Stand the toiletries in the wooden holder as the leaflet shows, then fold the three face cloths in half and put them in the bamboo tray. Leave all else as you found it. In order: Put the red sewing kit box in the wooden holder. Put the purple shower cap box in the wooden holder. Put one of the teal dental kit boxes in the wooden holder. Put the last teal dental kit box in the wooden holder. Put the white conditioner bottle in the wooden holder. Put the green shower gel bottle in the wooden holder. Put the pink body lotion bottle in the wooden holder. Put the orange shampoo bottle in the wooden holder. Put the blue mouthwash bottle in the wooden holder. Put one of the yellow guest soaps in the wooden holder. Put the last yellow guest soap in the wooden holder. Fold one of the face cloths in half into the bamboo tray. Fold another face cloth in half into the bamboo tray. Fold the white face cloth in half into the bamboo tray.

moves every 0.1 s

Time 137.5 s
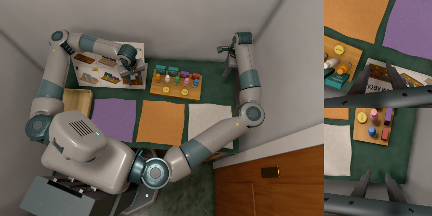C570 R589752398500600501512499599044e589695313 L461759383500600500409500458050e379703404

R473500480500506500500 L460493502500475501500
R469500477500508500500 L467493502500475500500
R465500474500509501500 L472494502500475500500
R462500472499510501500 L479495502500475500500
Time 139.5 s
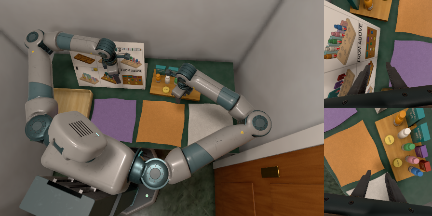C570 R525754356500600500563499578044e593694305 L439756387500600499524499403050e356699400

R451500482499511500500 L492498502500475500497
R450499483500511500500 L493499502500476500500
R449499484500511500500 L493498501501476500500
R449499486500511501500 L493498501501476500500
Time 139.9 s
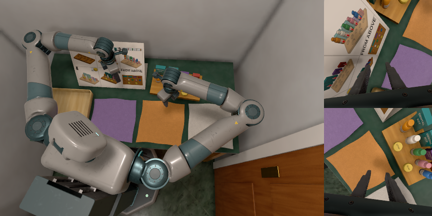C570 R510754351501600500572499570044e586693316 L437755388500600499549499413047e353699400

R449499487500511501500 L493498501500475501500
R449499488500512501500 L493499502500475500500
R449499489500512500500 L493499502500475500500
R449499490500512500500e460492541 L493499502500475500500e493495499
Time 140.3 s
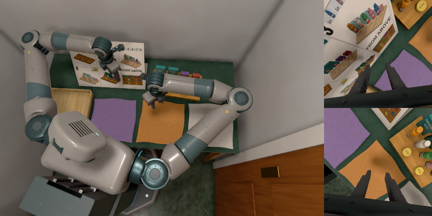C570 R493754347500600500580500560044e576691329 L434755389500600500571500430047e351699399

R448499490500511500500e458491540 L493498501500476500500e493494499
R448499491500511501500e456492538 L493498501500476500500e493496497
R449500491500511501500e453494536 L493498501500476500500
R449499491500511501500 L493498501500475500500
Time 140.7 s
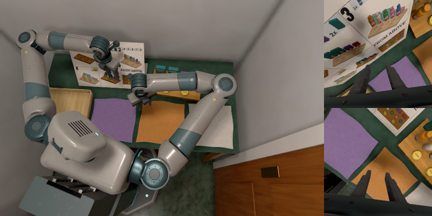C570 R477754344500600500587500549044e561688342 L432755390500600500587500452047e349697398

R449499491500511501500 L494498502500475500500
R449499490500511500500 L494498501500475500500
R449499490500511500500 L494498501500475500500
R451499491500511500500 L493498501500475501500
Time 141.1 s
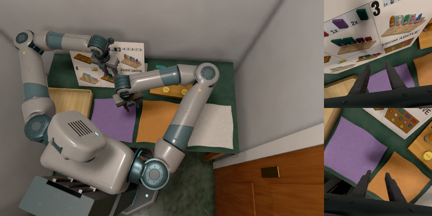C570 R461754342501600500592499538044e544685352 L430755390500600499597500478047e346697397

R454499492500510501500 L493498502501476501500
R459499492500509501500 L494498502501477501500
R464499493500508501503 L495498501501478500500
R470499493500507501500 L496498500500481500500
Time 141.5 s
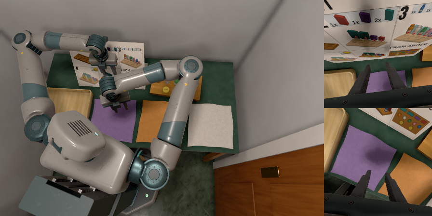C570 R447754339500600500596500528047e529684358 L428754391500600500600500504047e344697396

R475499495500506500500 L497498500500484500500
R481499495500505500500 L498498500500488500500
R485499496 L498498500500491500500
hold
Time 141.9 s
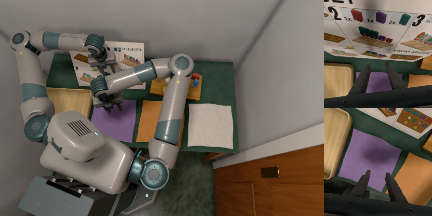C570 R439754338501600500597500522047e521683360 L427754392500600500598500519047e343697396

hold
hold
R500500499
hold
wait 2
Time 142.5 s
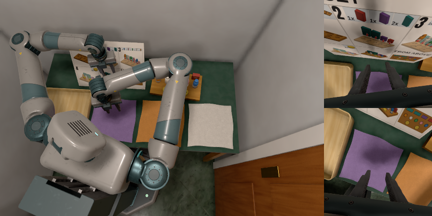C570 R438754338500600500598500522047e519683361 L426754392500600500598500521047e343696396

hold
R502500498 L502499498
L503499498
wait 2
R501499499
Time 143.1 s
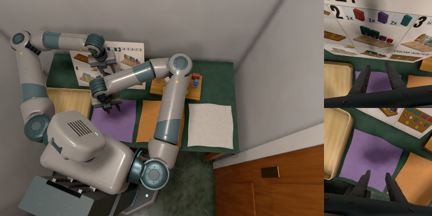C570 R439754338500600500598500522047e520684361 L427754392500600500598500521047e343696396

hold
hold
B499497497
B497488488
B493475476
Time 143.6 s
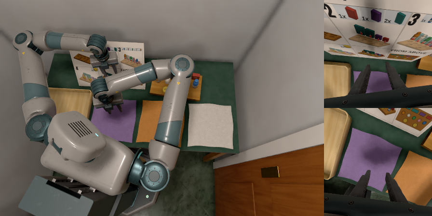C570 R442754336501600499598499520047e523683358 L432754390501600499598500519047e347696396

R505499496501501501500 B489461463
B485450452
B483443446
L500499498 B482442444
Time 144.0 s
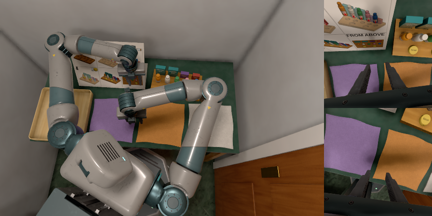C570 R472754320500600500600500505047e552683333 L469754375500600500600500505047e382696394

R497499500 B482444445
B484450450
B487459459
B492471471
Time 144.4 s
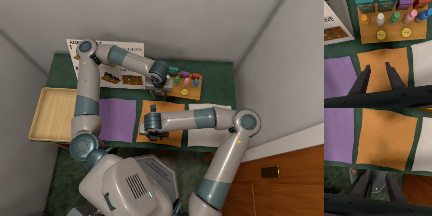C570 R496754301500600500600500492047e577683303 L500754356499600500600501491047e418697387

B496485485
hold
hold
hold
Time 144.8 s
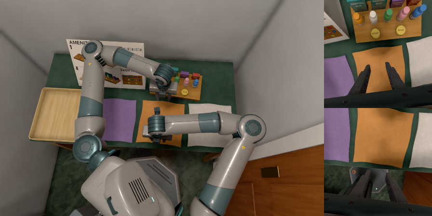C570 R497754300500600500599500490047e582684296 L503754355500600499599500490047e425697385

hold
hold
R502504499 L502504499
R500511502 L500511502
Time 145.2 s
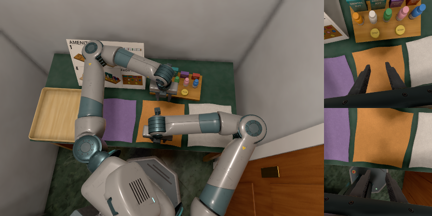C570 R498755300500600500599500490047e582683296 L504755355500600500599500490047e425697385

R500522505 L500521505
R501530507 L501530507
R502540509 L502540509501500500500
R503548511 L502548511
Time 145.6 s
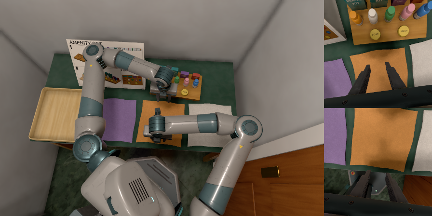C570 R498765303500600500600500490047e582690297 L504765357499600500599501490047e424702385

R503552511 L502552510
R502552509 L502552509
R501546505 L501546506e498522498
R501539502 L501539503e499519498
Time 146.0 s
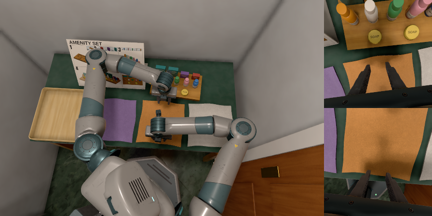C570 R499781306500600499599500490047e582702298 L504781361499600500599501490047e424711384

R501530500 L500529500
R500521499 L500521499
R500513499 L500512499
R500506499
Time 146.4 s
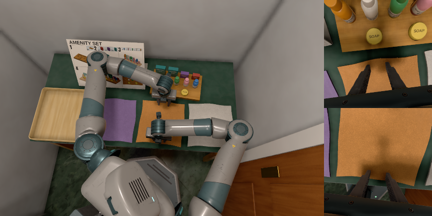C570 R499788306500600500600500490047e582708298 L504788361500600500599500490047e423715384

hold
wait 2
L500500498
R500501499
R500502499 L500502498
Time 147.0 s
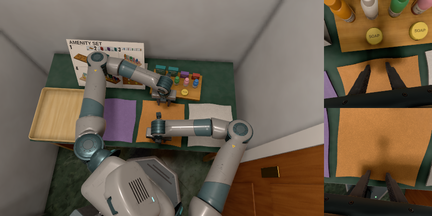C570 R499789306500600500600500490047e582708298 L504789361500600500599500490047e423715384

R500503499 L500502499
R500503499 L500502499
hold
R500502499
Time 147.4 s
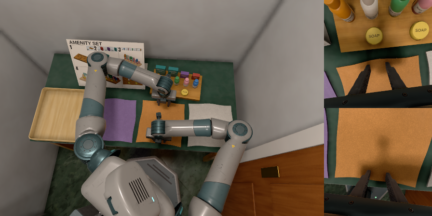C570 R499790306500600500600500490047e582709297 L504789361500600500599500490047e423716384

R500502499500500500497 L501500499
R500503499500500500508 L501501499
R500503499
L500501499
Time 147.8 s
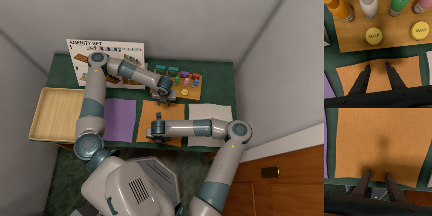C570 R499790306500600500599500490045e582710298 L504790361500600500599500490047e423716384

L500500499500500500497
R500502499501500500496 L500501499500500500493
R500501499 L500501499
hold
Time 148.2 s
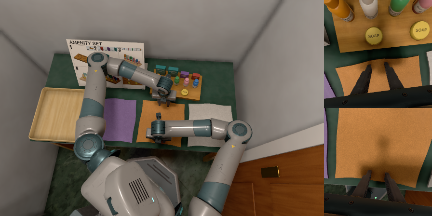C570 R499790306500600501600500490042e582710298 L504790361500600500599500490040e423716383

R501502499500500500500 L500501499
R501502499500500500494 L500501499500500500496
hold
L500502499
hold
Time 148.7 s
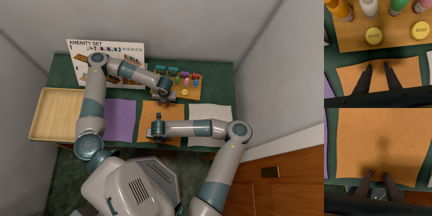C570 R499790306500600501600500490036e582710297 L504790361500600500599500490037e423716383

R500501499500500500495 L500501499500500500495
hold
R500499499 L500499499
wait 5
R500501499 L500501499
hold
R500502499 L500502499
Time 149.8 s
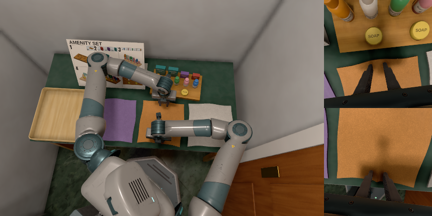C570 R499790306500600500600500490032e582710298 L504790361500600500599500490032e423716383

L500502499500500500497
L500502499500500500509
R500502499
L500502499
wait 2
L500503499
R500503499
L500502499
R500502499
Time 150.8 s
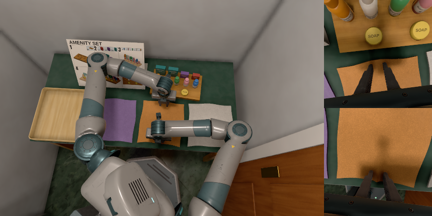C570 R499790306500600501600500490032e582710298 L504790361500600500599500490030e423716383

R500502499500500500494 L500502499500500500495
hold
hold
hold
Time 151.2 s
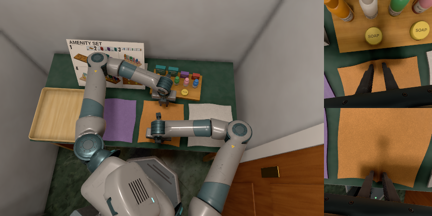C570 R499790306500600500600500490027e582710298 L504790361500600500599500490026e423716383

R501502499500500500495 L500503499500500500495
L500502499
R501502499500500500494 L500502499500500500495
hold
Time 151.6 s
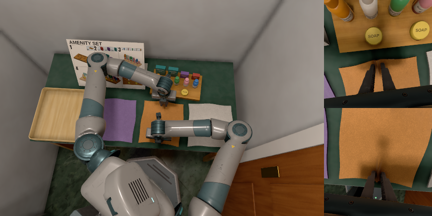C570 R499790306500600500600500490017e582710298 L504790361500600500599500490018e423716383

R500502499500500500495 L500502499500500500494
hold
R500503499500500500495 L500503499500500500495
hold
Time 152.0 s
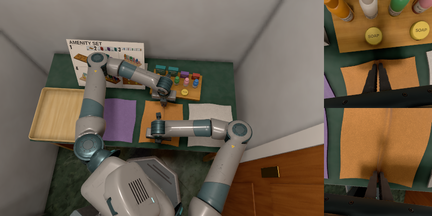C570 R499790306500600500600500490007e582710298 L504790361500600500599500490007e423717383

R501502499500500500497 L500502499500500500497
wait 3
R501502499500500500497
R501503499500500500504
hold
hold
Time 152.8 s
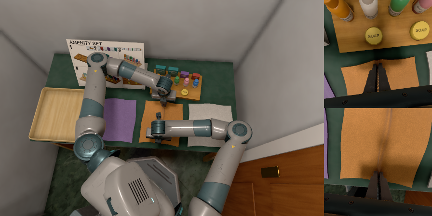C570 R499790306500600500600500490004e582710297 L504790361500600500599500490004e423717383

R501502499 L500503499
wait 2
R501498498 L500498499500500501500
R501492498 L500492499
R501484498 L500484499
R500476498 L500475499
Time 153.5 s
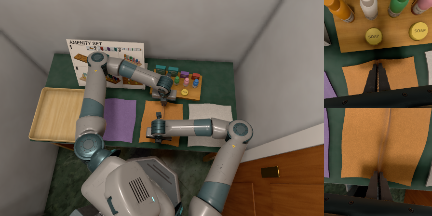C570 R499788307500600500600500490004e582709297 L504788361500600500599500490004e423716384

R499470498 L500469499
R499468498 L500466499
R500466498500501500500 L500466499
R500466498 L501466500
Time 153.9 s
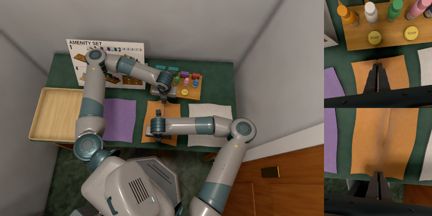C570 R499778306500600500599500490004e582702298 L504778361500600500599500490004e423711384

R500466498 L500466499
R500466498 L501465499
R500466498 L500465499e504479501
R500466498 L500465499
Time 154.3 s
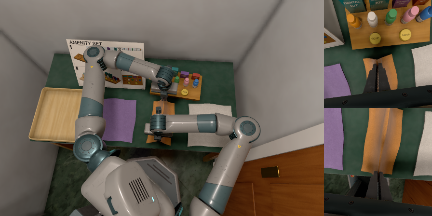C570 R499767306500600501599500489004e583695297 L504767361500600500599500490004e424705385

R500465498 L500465499
R500465499 L501465499
R500466499 L501465499
R500466499 L500466499
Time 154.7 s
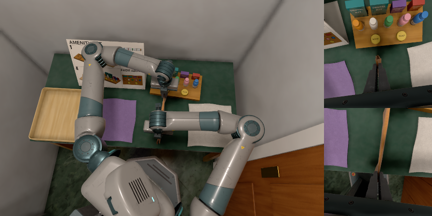C570 R499756306500600500599500489004e583688297 L505756361500600500599500490004e424699385

R500468498 L500468499
R500470498 L500470499
R500476498 L500475498
R500482498 L500482498
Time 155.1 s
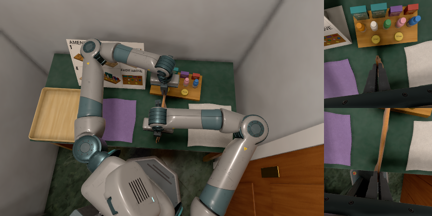C570 R499747306500600500599500489004e582681296 L504747361500600500599500490004e425694385

R500489498 L500488499
hold
hold
hold
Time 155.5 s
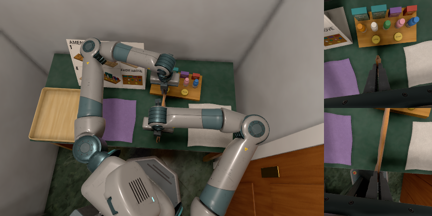C570 R499745306500600500599500489004e582679295 L504745361500600500599500490004e425693385

hold
hold
hold
hold
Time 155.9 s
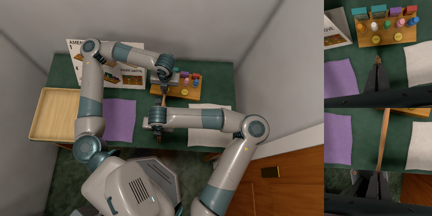C570 R499745306500600500599500489004e582679295 L504745361500600500599500490004e425693385

hold
hold
hold
hold
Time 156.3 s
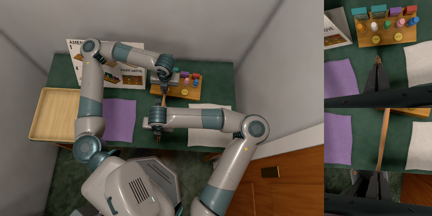C570 R499745306500600500599500489004e582679295 L504745361500600500599500490004e425693385

hold
hold
hold
hold
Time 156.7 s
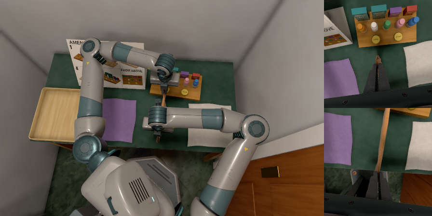C570 R499745306500600500599500489004e582679295 L504745361500600500599500490004e425693385

hold
B500500504
B499500512
B498500521
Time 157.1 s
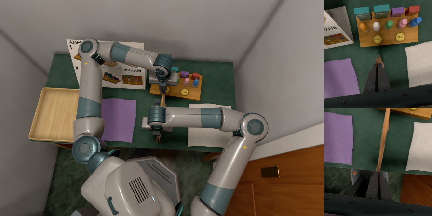C570 R497745307500600500600500491004e581679297 L502745362499600500600501492004e423693384

B498500529
B497500537
B496500545
B496500553
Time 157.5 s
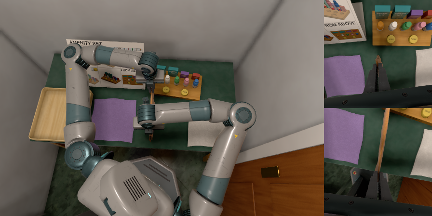C570 R487745308500600500600500503004e573679307 L485745363500600500600500503004e406693377

L500499498 B496500560
B495500566
B494500571
B494500575
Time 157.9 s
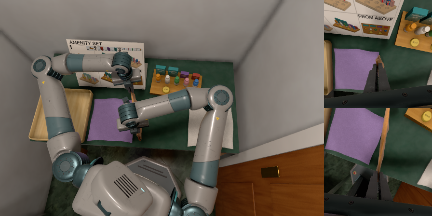C570 R469745308500600500597500522004e555679323 L456745362500600500597500523004e378693361

B494500579
B493500582
B493500584
B493500585
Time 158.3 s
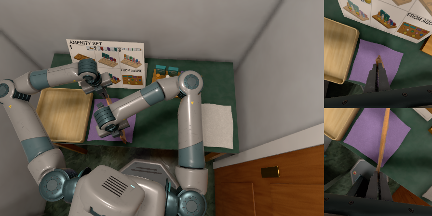C570 R448745303500600500589500545004e528679338 L423745352500600500589500546004e347693333

B494500585
B494500584
B493499583
B493499580
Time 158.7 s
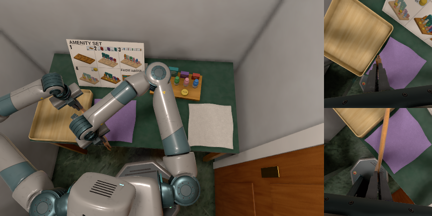C570 R429745293500600500575500566004e498679347 L393745335500600500575500566004e324693297

B494500576
B495500572
B495500567
B495500561
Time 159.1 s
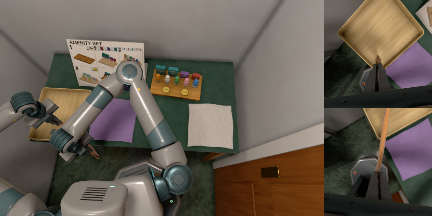C570 R415745282500600500560500580004e470679348 L371745315500600500560500580004e311693262

B496500554
B496500547
R502499500500499500500 B497500539
B498500531
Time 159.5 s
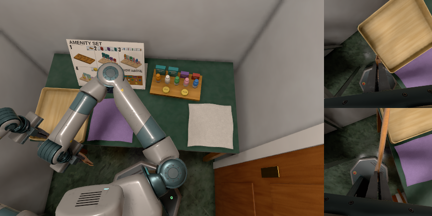C570 R408745273500600500549500587004e452679346 L359745300500600500549500587004e307693238

B498500523
B499500514
hold
hold
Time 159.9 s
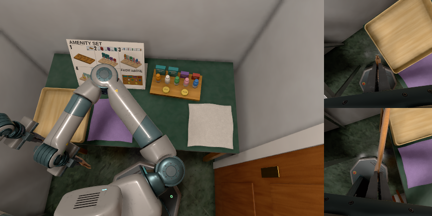C570 R406745270500600500546500589004e446679344 L357745296500600500546500589004e306693230

hold
hold
hold
hold
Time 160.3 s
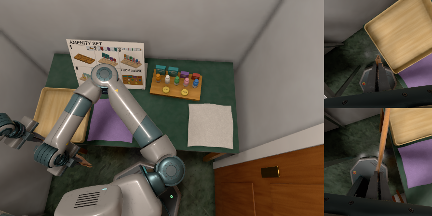C570 R406745270500600500546500589004e446679344 L357745296500600500546500589004e306693230

hold
hold
hold
hold
